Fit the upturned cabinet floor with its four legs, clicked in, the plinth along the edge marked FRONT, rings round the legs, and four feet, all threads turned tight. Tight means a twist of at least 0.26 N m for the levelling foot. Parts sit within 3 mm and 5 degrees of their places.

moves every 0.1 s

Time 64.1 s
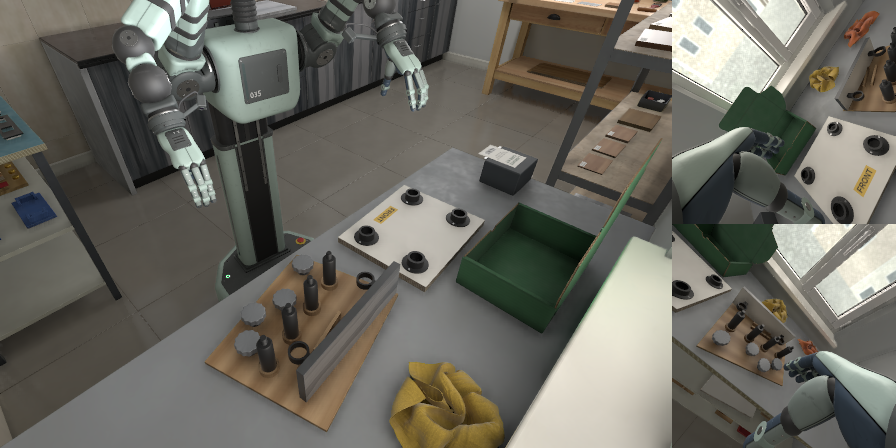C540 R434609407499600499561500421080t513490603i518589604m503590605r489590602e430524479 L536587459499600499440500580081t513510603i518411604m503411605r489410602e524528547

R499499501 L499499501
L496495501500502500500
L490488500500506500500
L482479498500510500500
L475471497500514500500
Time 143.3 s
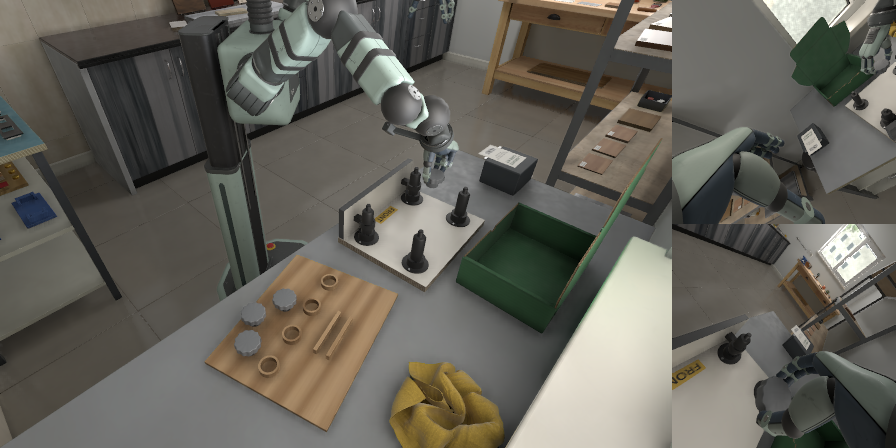C540 R559620437499600500561501579041t513512604i520566605m505567605r491535547e501543447 L562562532500600500413500550081t513510603i518411604m503411605r489410602e492522595

R551503524500486499500
R540504519500486499500
R530505515500486499500
R519504509500488498500
R511504504500491498500
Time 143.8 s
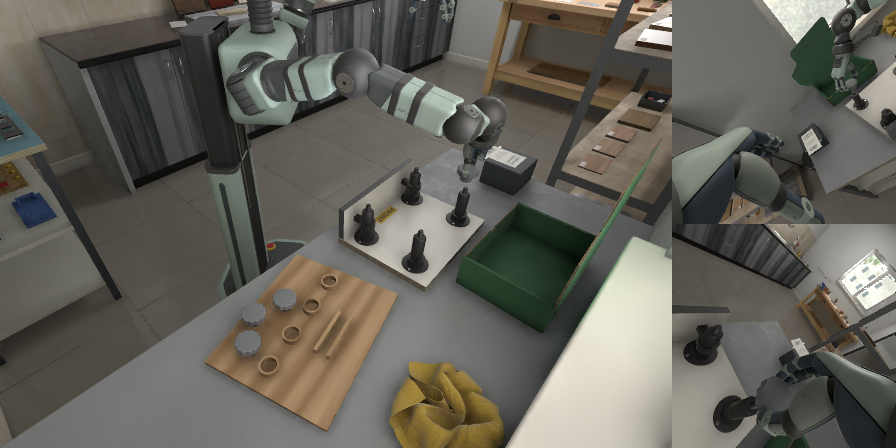C540 R580624446499600500539500592041t513512604i520566605m505567605r491535547e511568439 L562562532500600501413500550081t513510603i518411604m503411605r489410602e492522595

R504504503500493499500
R500505503500495499500
R499504503
hold
hold
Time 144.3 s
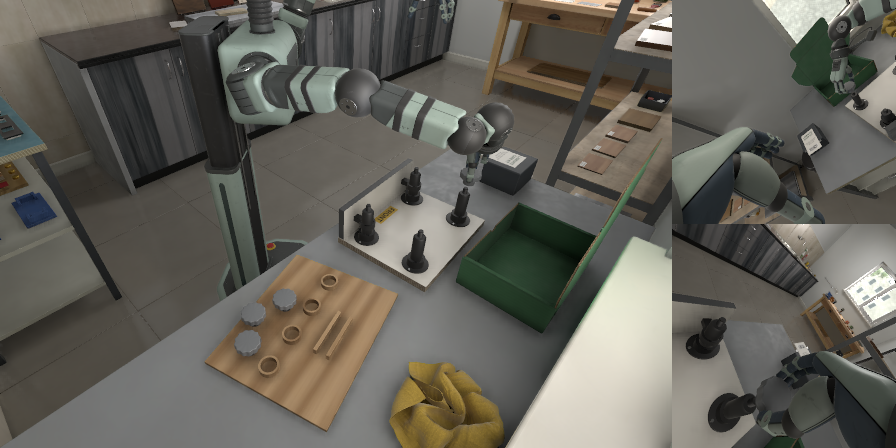C540 R581626446500600500533500595041t513512604i520566605m505567605r491535547e512575438 L562562532500600500413500550081t513510603i518411604m503411605r489410602e492522595

hold
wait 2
R497499503
hold
R497498502
hold
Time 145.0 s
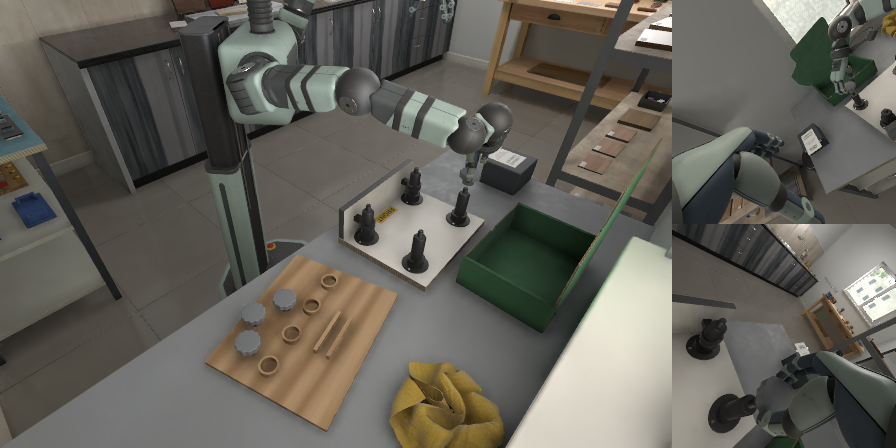C540 R581626446500600500533500595041t513512604i520566605m505567605r491535547e512574438 L562562532500600501413500550081t513510603i518411604m503411605r489410602e492522595

hold
R498499502
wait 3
R497503502499500500500
R496506502
R497506502
R498505502
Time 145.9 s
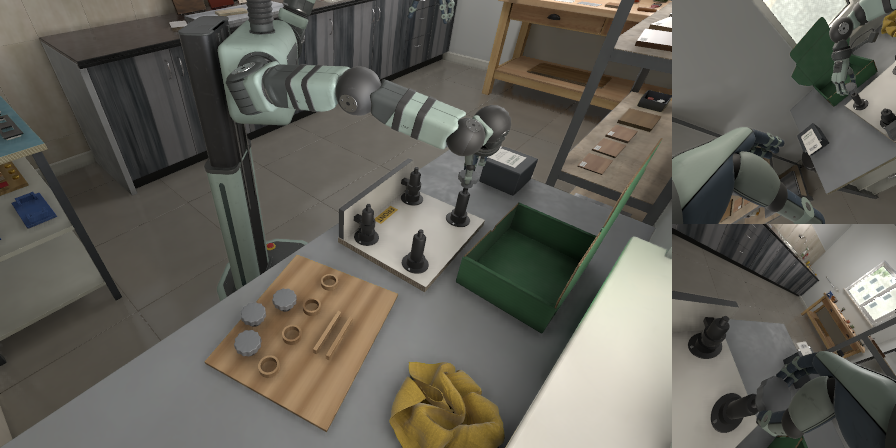C540 R581628446500600499533501595041t513512604i520566605m505567605r491535547e512574439 L562562532500600501413500550081t513510603i518411604m503411605r489410602e492522595

R498504502
R498503502
R498503502
R498504502
R498504501
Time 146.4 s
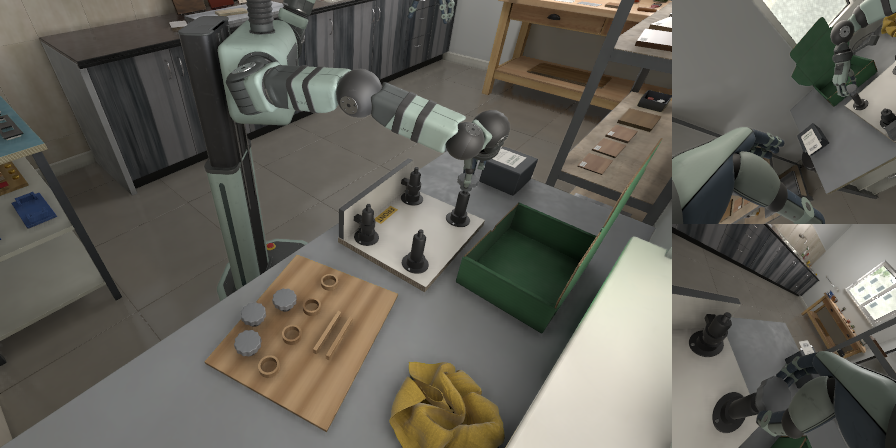C540 R581631446500600499533501595041t513512604i520566605m505566605r491535547e512575439 L562562532500600501413500550081t513510603i518411604m503411605r489410602e492522595

R498503502499501500500
R498502503500508500500
R498501504500517500500e501468516
R499501504500527501500e499452528
R499501502500535501500
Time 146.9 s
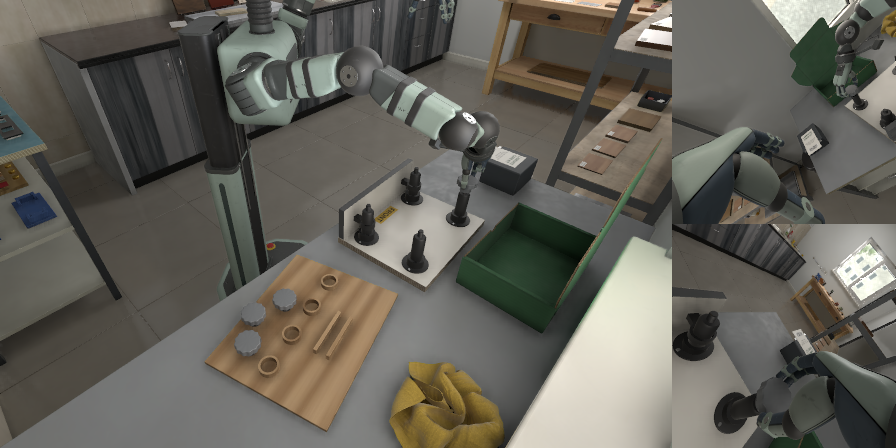C540 R581632447499600500553501585041t512511604i520564605m505565605r491535547e512563445 L561562532500600501413500550081t513510603i518411604m503411605r489410602e492522595

R499501501499539500500
R499502501499546500500
R498502501499554501500t504519497i499494499m500492498r500501500
R498502501499558501500
R497503501499559501500
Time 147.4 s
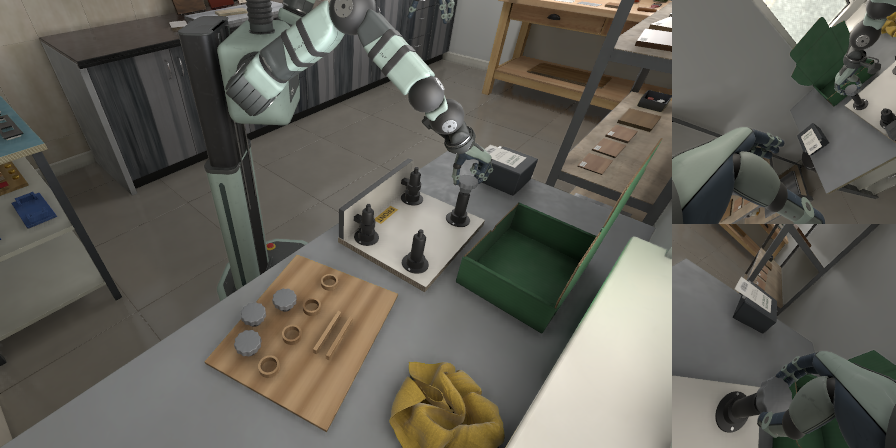C540 R581631447499600500599501512041t512512604i520565605m505566605r491536547e509542469 L562562532500600501413500550081t513510603i518411604m503411605r489410602e492522595

R497503501500560501500
R497503501500559501500
R497503501500560501500i499490499e506512532
R497503501500561501500e512518516
R497503500500560501500
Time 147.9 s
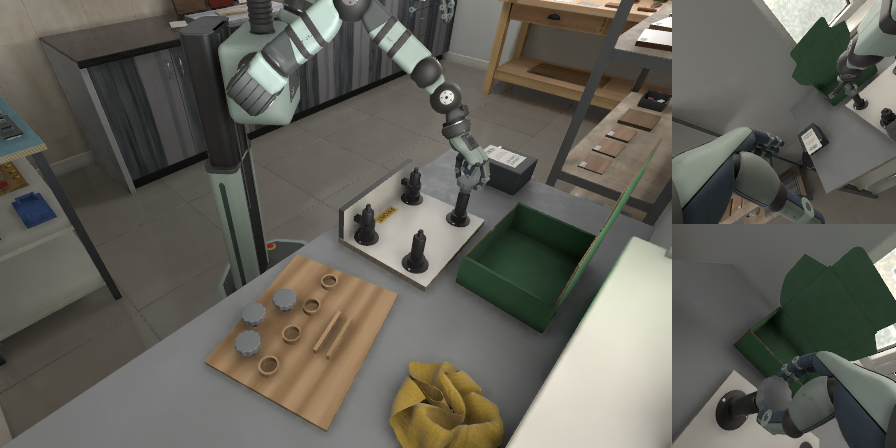C540 R581631446500600500565500424041t514513604i520567605m505567605r491536547e510544488 L562562533500600500413500550081t513510603i518411604m503411605r489410602e492522595

R496503500500559501500
R496503501500548501500
R496503502500535501500
R496503502501519501500
R496503502501507501500
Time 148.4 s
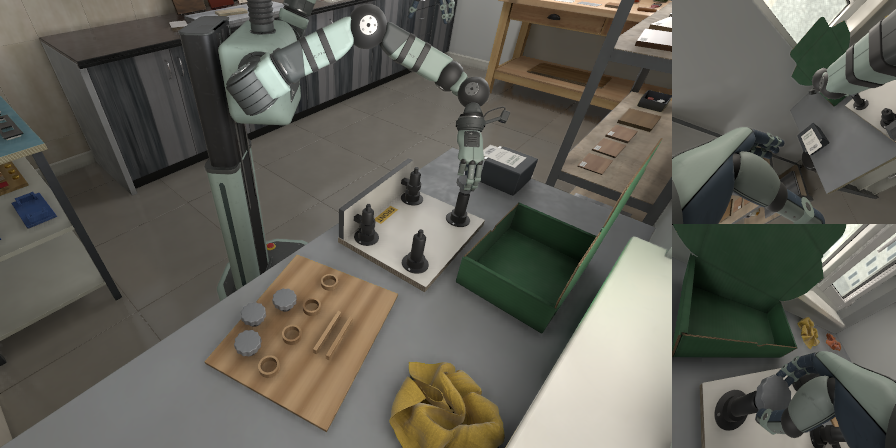C540 R581631446500600500486500401041t515513604i521566605m505567605r491536547e518558490 L562562532500600500413500550081t513510603i518411604m503411605r489410602e492522595

Rt499517497i498490499
hold
R498499500500500500500
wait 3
R498499500500500500500t498517497
hold
hold
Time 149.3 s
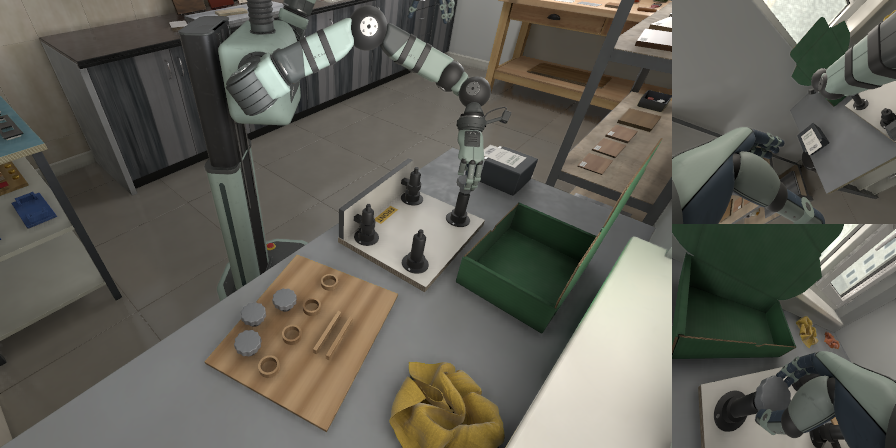C540 R581631446500600500485500401041t515512604i520566605m505566605r491536547e518558490 L562562532500600500413500550081t513510603i518411604m503411605r489410602e492522595

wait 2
R497501501501499500500t498510499i499495500m500495500
R496503502501498501500t500501500i500499500m500499500
R496504502501497501500t500499500i500501500m500501500
R496503502501494501500
R497503501501486500500t499499500m500501500
